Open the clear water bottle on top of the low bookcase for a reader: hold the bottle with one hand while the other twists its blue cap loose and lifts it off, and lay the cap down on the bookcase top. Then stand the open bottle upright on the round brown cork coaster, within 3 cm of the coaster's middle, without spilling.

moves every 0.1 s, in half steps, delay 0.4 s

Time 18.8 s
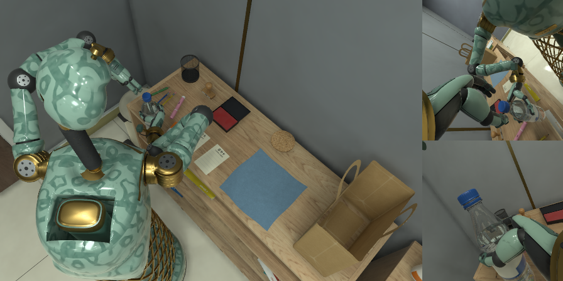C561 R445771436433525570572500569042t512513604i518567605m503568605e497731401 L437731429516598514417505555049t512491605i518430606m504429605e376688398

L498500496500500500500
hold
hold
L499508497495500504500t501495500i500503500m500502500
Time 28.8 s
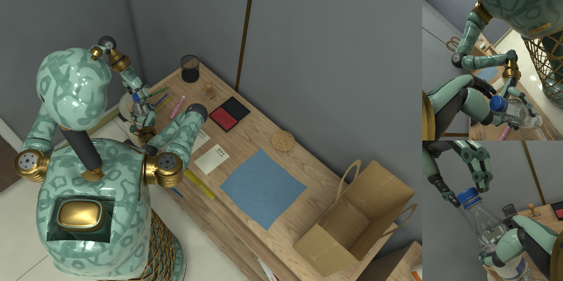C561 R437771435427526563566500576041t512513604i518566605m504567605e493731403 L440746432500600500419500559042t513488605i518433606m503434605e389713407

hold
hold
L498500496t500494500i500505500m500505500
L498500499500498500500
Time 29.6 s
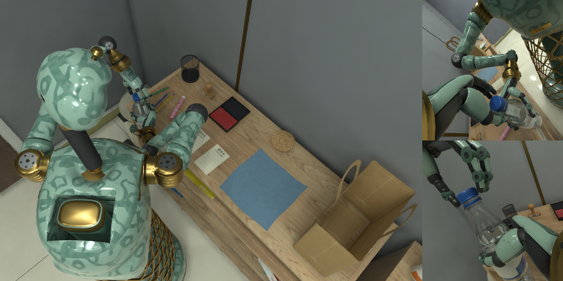C561 R437771435427526563566500576041t512513604i518566605m504567605e493731403 L440746432500600500419500559042t513488605i518433606m503434605e389712407

Lt500500499i500502499m500505500
L494500494500494500500m500505500
L496500495500476500500t500494499i500506499m500501500
L494500494500454500500t501487498i499509498m500501499e446510505
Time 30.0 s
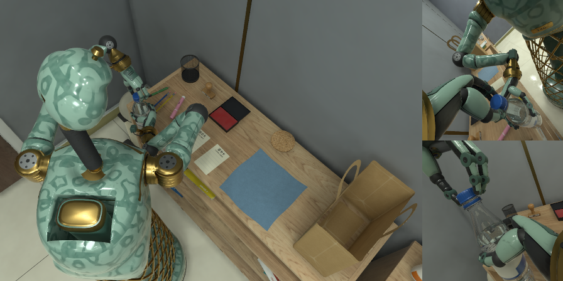C561 R437771435427526563566500576041t512513604i518566605m504567605e493731403 L440746433500600500418500557028t513482605i518441606m503441605e389712407

L494500494502428501500t502483496i499512497m501502498e425508500
L494500494503408499500t503482496i499512497m501504498e421492492
R498498496500500500500t506531492 L494500494501400498500t503482495i499514496m500505498e437474486
L496498495501396498500t504481495e461460483
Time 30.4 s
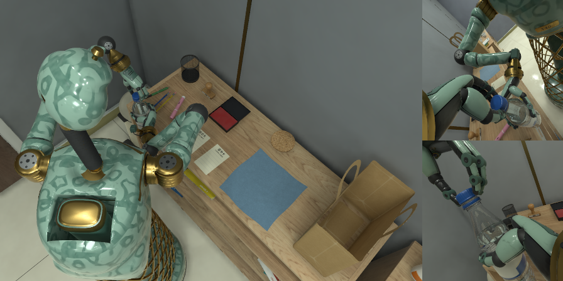C561 R437771435427526563566500576041t512513604i518566605m504567605e493731403 L441746433500600500413500550026t512483605i518442605m503445606e386712407

L499498494500396500500
L501500496498400499500
L501500496500398500500e534454492
L499500497500396500500
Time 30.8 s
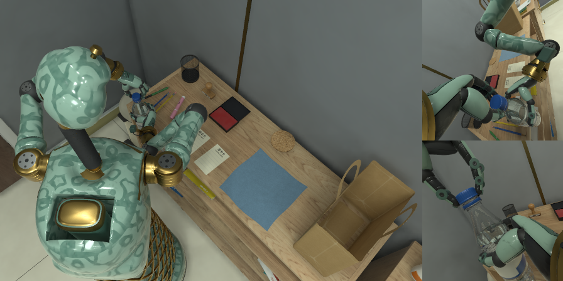C561 R436771435427526563565500576041t512513604i518566605m504567605e493731403 L440746432499600500401499488024t511480604i518443606m504444605e369710406

L498500499502394501500
L497500498502394501500e584478494
R499498497 L498498496502394501500
L498498496502400501500
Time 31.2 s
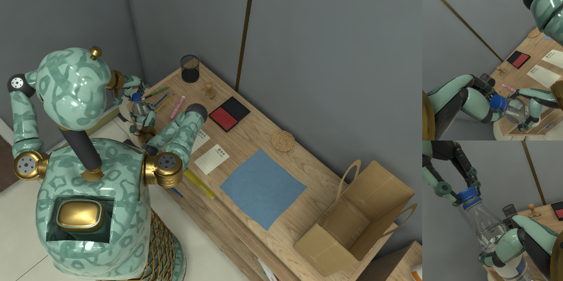C561 R437771435427526563565500576041t512513604i518566605m504568605e493731403 L440746432500600499438499421024t511480604i518443606m503444605e370698402

L499498494502420501500e570512492
L497498493502444501500
L495498497500470500500
L495496497
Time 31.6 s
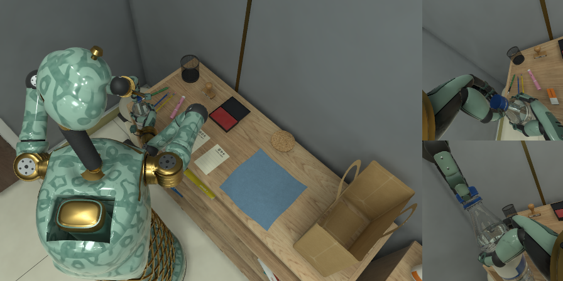C561 R437771435427526563565500576041t513513604i518566605m504567605e493731403 L440746432500600499504499400024t512480605i518443606m503445605e388692400

L495494497
L498492496
hold
hold
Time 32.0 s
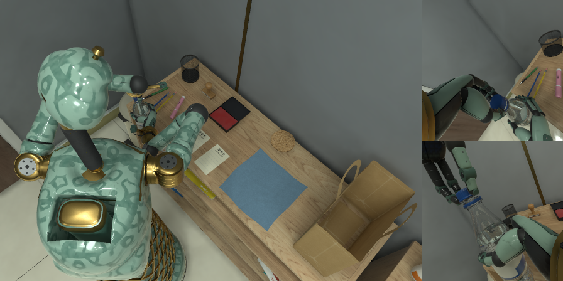C561 R437771435427526563566500576041t513513604i518566605m504567605e493731403 L440745432500600500555500416023t513480605i518443606m503445605e398693398

hold
hold
hold
hold
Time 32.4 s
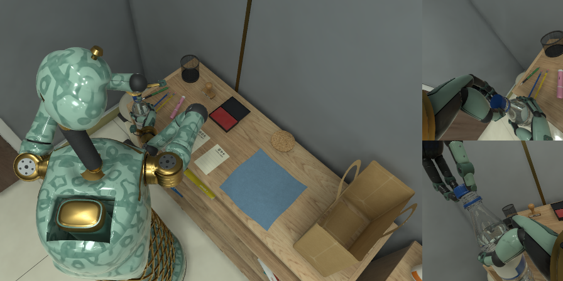C561 R437771435427526563565500576041t513513604i518566605m504567605e493731403 L440744432500600500556500417023t513480605i518443606m503445605e399693398

L497498498
L496498499
hold
hold
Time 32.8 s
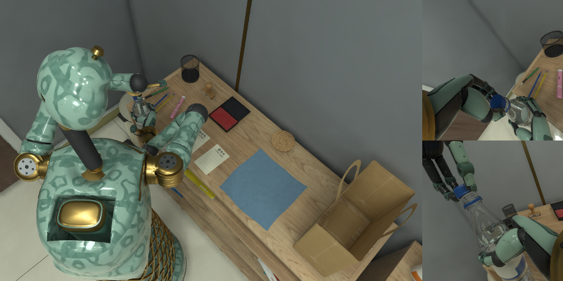C561 R437771435427526563565500576041t513513604i518566605m504567605e493731403 L440744432500600500556500417023t513480605i518443606m503445605e399693398

hold
L498490496
L498480496
L496474495
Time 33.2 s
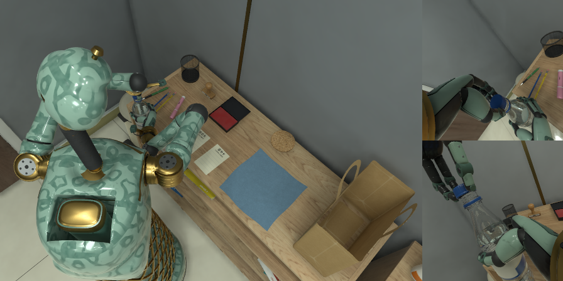C561 R437771435427526563565500576041t514513604i518566605m504567605e493731403 L440744432500600500556500417023t513480605i518443606m503445605e399693398

R501498496 L496474495
R512498496500504500500t503531492m499488496 L497480498
R525498495500508500500 L500486500
R541498494500510500500 L509492508503504499500
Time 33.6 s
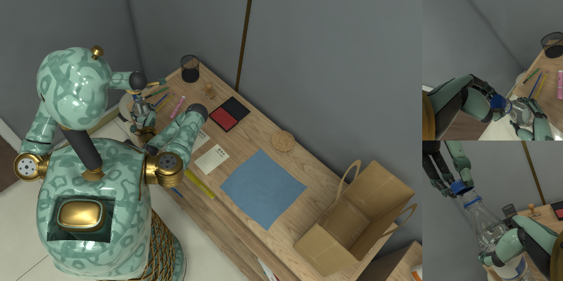C561 R437771435427526563565500576041t514513604i518566605m504567605e493731403 L440742432500600500556500417023t513480605i518443606m503445605e399692398

R552498494500514500500 L521496519507512497500
R565498493501518498500 L532502531511520495500
R573498492499522497500 L536508539515524496500t501482495
R580498492500522500500 L529522532516528494500e503526514
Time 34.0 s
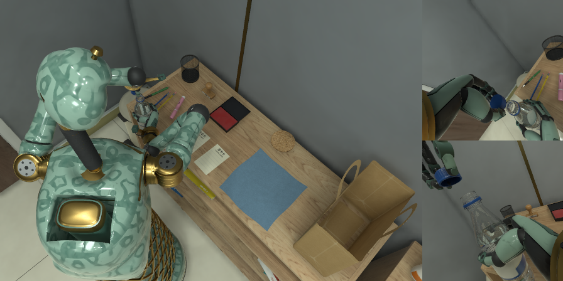C561 R439771435428526565567500574041t513513604i518566605m503567605e495731402 L440738432500600500556500417023t513480605i518443606m503445605e399690396

R583500491500524500500 L518538520517530492500
R583500491500524500500 L508548510517530492500
R583498491501524498500 L501556503517532492500
R586496491499526497500 L498566499516532494500
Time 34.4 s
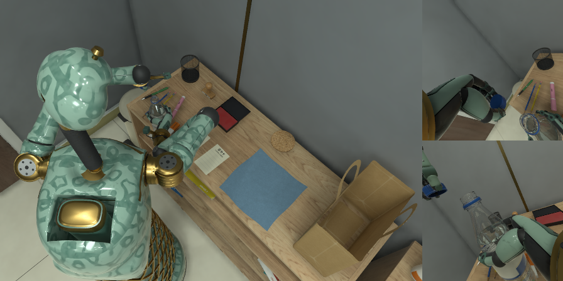C561 R455771434438526574577500564041t512513604i517566605m502567605e503730398 L447738440502600507544505411023t513480605i518443606m503445605e403692396

R586498491498526499500 L498574499512532496500e483538522
R586498491500524500500 L500582500507534500500e486550524
R587498493501524498500 L502590501502534504500e493558522
R587498493501526498500 L501594503497530508500e504558515
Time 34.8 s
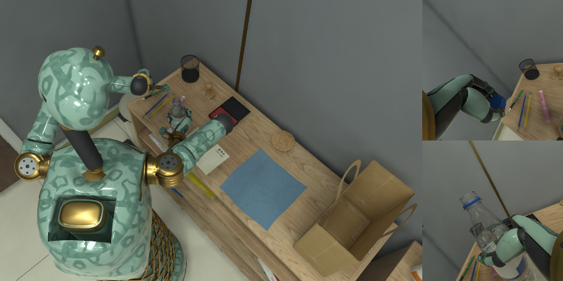C561 R475771433452526584587500550041t512513604i517566605m502567605e514728391 L451748444510598518523515404023t512480605i518443606m503445605e397695400

R585498492500526500500 L501592503495528511500e510556509
R585498492500524500500 L500584500494524513500
R585498492498524499500 L500578500493518510500
R586496491498526499500 L500570500492512509500
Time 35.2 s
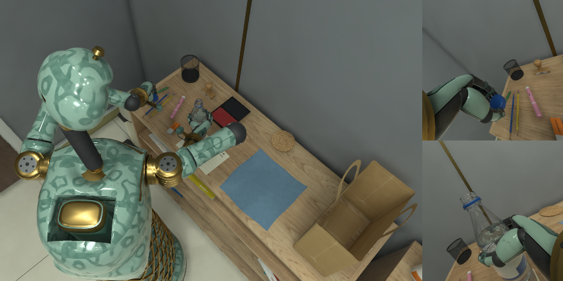C561 R492771432466526590594500535041t512513604i517566605m502567605e523724381 L451764444515597521501521402023t512480605i518443606m503445605e393705405

R585496492501526498500 L498562499492508509500
R585498492501524498500 L497554498493506507500
R585496492500524500500 L497548498492502504500
R585496492498524499500 L497540498493500503500
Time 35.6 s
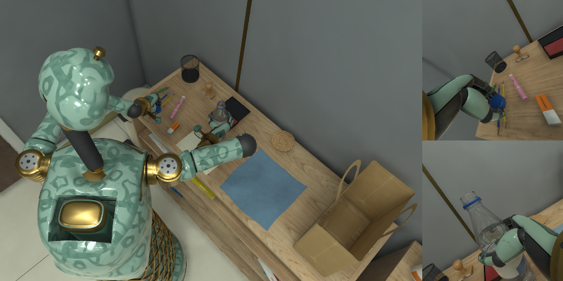C561 R513771431483526595598500518041t512513604i517566605m502567605e529722369 L452784445510598514479516403023t512480605i518443606m503445605e396716406

R585496492498526499500 L498534496495500504500
R585494492500526500500 L496526495
R584494494501524498500 L496518495499500502500
R582494493499524497500 L495508497
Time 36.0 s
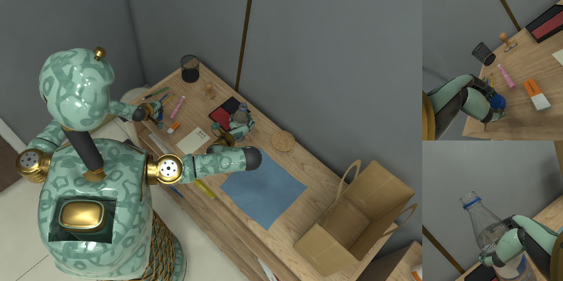C561 R536771430503526597600501497041t512513604i517566605m502567605e531723359 L453799446504600506473507404023t512480605i518443606m503445605e400725405

R579494493498524499500
R571494495500522500500 L495500497500500500500
R560494497500518500500
R548494496498514499500
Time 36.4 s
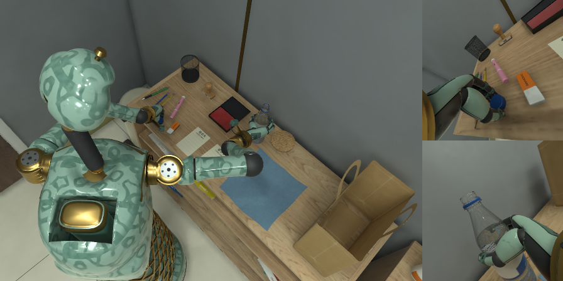C561 R556772429521526594598500479041t512513604i517566605m502567605e532723357 L453805445502600503473504404023t512480605i518443606m503445605e402730403

R538494497498512499500
R528494497500510500500
R517494497500508500500
R507494497
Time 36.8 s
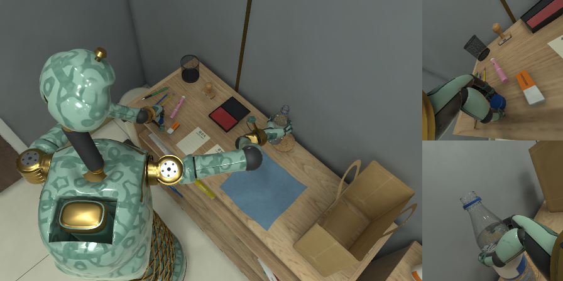C561 R573772428535526590593500464041t512513604i517566605m502567605e531722361 L453805445502600503473503404023t512480604i518443606m503445605e402730403

hold
hold
Rt503531492m501487496
hold
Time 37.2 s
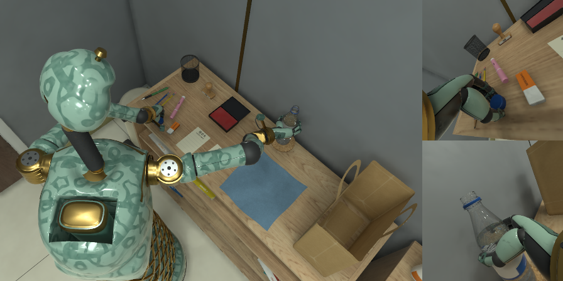C561 R581772427542526587590500457041t512513604i517566605m502567605e530722365 L453805446502600503473503404023t512480604i518443606m503445605e402730403

hold
R494494494
hold
hold
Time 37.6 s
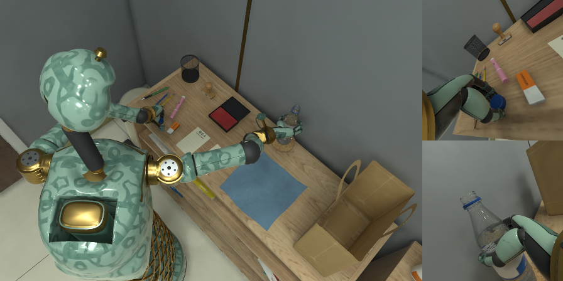C561 R581772428542526587590500456041t512513604i517566605m502567605e530722365 L453805446502600503473503404023t512480604i518443606m503445605e402730403

hold
R497498498 Lt501491498i500508498m500502499
R497500498 Lt501500500i500501500m500501500
R497504498 Lt500502500i500498500m500498500
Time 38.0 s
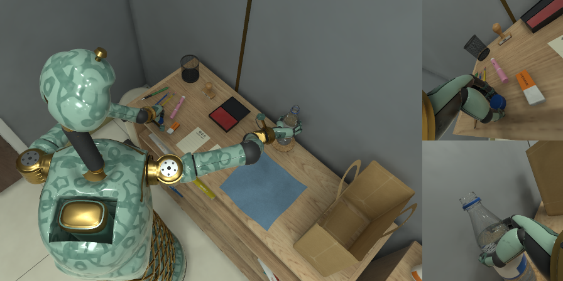C561 R581771427542526587590500456041t511513604i518566605m503567605e530722365 L453805446502600503473503404023t512480604i518443606m503445605e402730403

R495506497 L496496495t500503500i500497500m500497500
R496506495 L494482494t500504500i500497500m500496500
R496506495 L494462494t500507500i500492499m500492500
R496506495t505530492 L494440491501500498500t500509500i500490499m500489500
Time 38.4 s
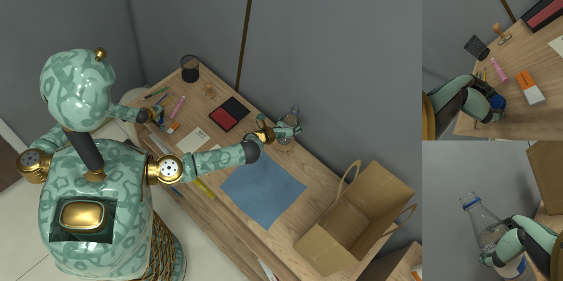C561 R581772428542526587590500456041t511513604i518566605m503567605e530722366 L453805446502600503473503404025t512481604i518442606m503445605e402730403

R496506495 L490428486504500498500t500506500i500492499m501491500e479450510
R496504495 L476428472512500493500i500496500
R496502495 L464434457519500486500
R496502495 L462444453521500483500m500499500
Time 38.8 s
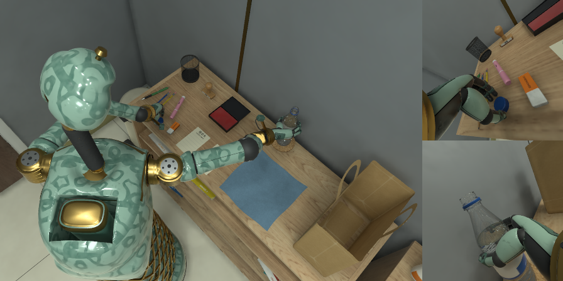C561 R581775428542526587590500457041t511513604i518566605m503567605e529723368 L453802446502600503473504404033t512485605i518437606m503440605e401726404

R495502497 L465456455518500483500i500501500
R495502497 L471466461516500487500
R498502496 L477474470514500490500
L483482479510500492500
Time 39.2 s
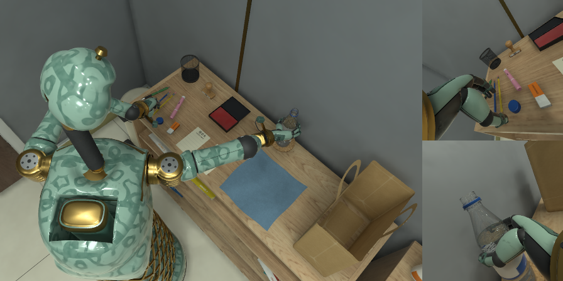C561 R581777428542526587590500457041t512513604i518566605m503567605e528724370 L449786441508599512473514405048t512491605i518430605m503431605e392713407

R498498496 L487486484506500494500
R496498495 L491492489
hold
hold
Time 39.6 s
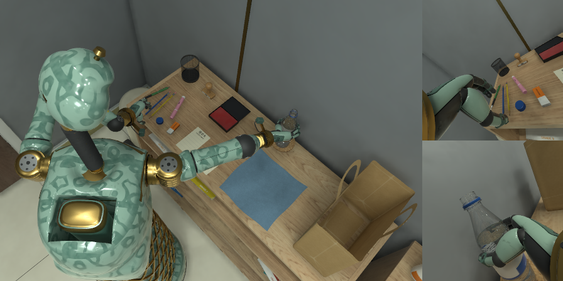C561 R581778428542526587590500457041t512513604i518566605m503567605e528725372 L443777433518595525475529408048t512491604i518430605m503431605e384709407

hold
hold
hold
L498502499
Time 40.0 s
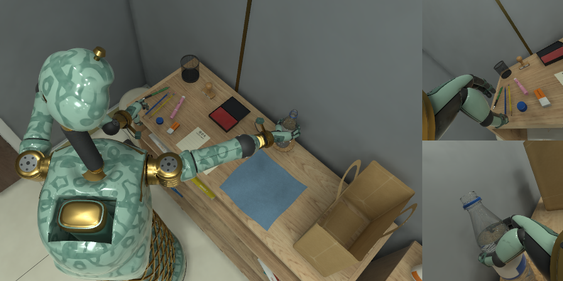C561 R581778428542526587590500456041t512513604i518566605m503567605e528725372 L442775431521594527476532408048t512491604i518430605m503431605e383709407

hold
hold
hold
Rt502516497i500491499m500493498
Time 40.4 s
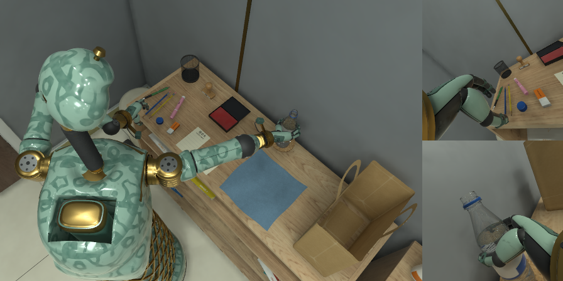C561 R581778428542526587590500456041t512513604i518566605m503567605e528725372 L442776431521594527476532408048t512491604i518430605m503431605e383709407

R497498498t501500500i500499500m500499500
Rt500499500i500501500m500501500
Rt500498500i500502500m500503500
Rt500498500i500503500m500504500
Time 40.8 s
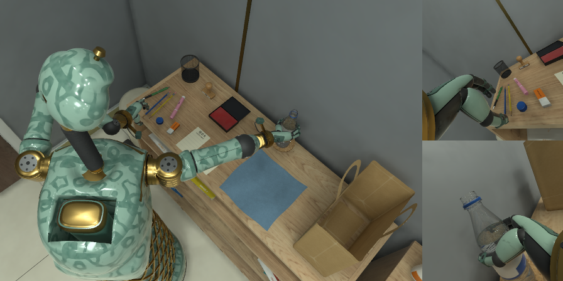C561 R581778428542526587590500456041t512513604i518566605m503567605e528725372 L442776431521594527476532408048t512491604i518430605m503431605e383709407

Rt500493500i500507500m500508500
Rt501483500i500517500m500515500
Rt501482499i500521498m500516500
Rt501488499i500517496
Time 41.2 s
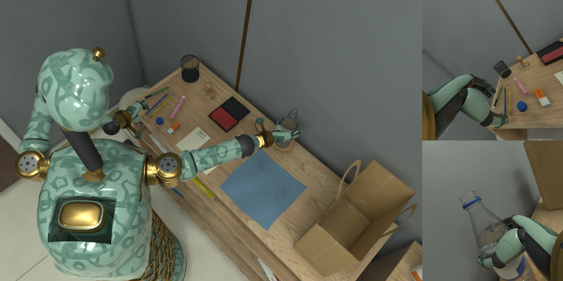C561 R581778428542526587590500456048t512509604i518569605m503570605e527725372 L442776431521594527476532408048t512491604i518430605m503431605e383709407

Ri499510496
Rt500499500i500501499
Ri500496502
Ri500494503
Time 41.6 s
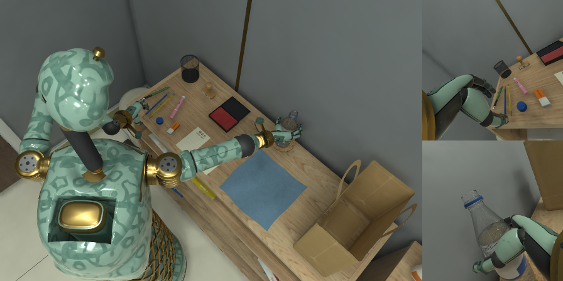C561 R581779428542526587590500456078t513495604i518586605m503584605e527725372 L442776431521594527476532408048t512491604i518430605m503431605e383709407

hold
hold
hold
L497500498
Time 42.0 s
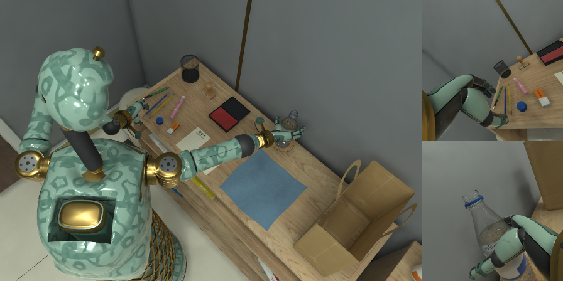C561 R581779428542526587590500456081t513490603i518592602m503589605e527725372 L442776431521594527476532408048t512491604i518430605m503431605e383709407

hold
hold
Ri500499500
hold
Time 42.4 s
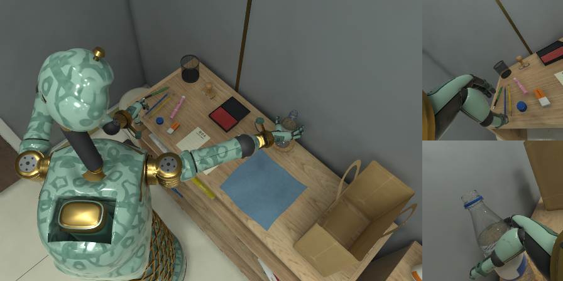C561 R581779428542526587590500456081t513490603i518589604m503589605e527725372 L442776431521594527476532408048t512491604i518430605m503431605e383709407

hold
hold
hold
Ri500499500
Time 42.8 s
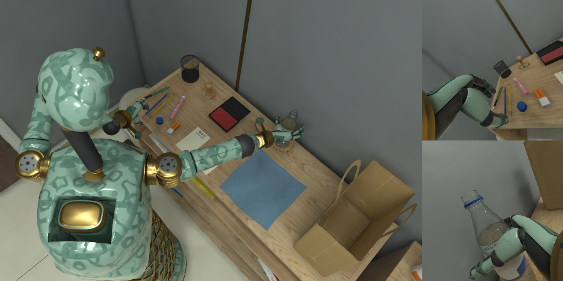C561 R581779428542526587590500456081t513490603i518588604m503589605e527725372 L442776431521594527476532408048t512491604i518430605m503431605e383709407

Ri500497500
Ri500496501
Ri500501500
Ri500503500
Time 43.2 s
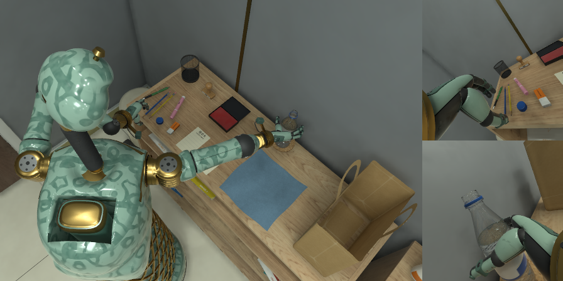C561 R581779428542526587590500456081t513490603i518588604m503589605e527725372 L442776431521594527476532408048t512491604i518430605m503431605e383709407

Ri500501500
Ri500502500
hold
hold
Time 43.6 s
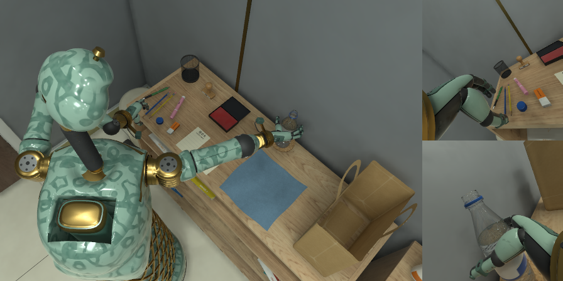C561 R581779428542526587590500456081t513490603i518585605m503589605e527725372 L442776431521594527476532408048t512491604i518430605m503431605e383709407

hold
hold
Ri500499500
hold
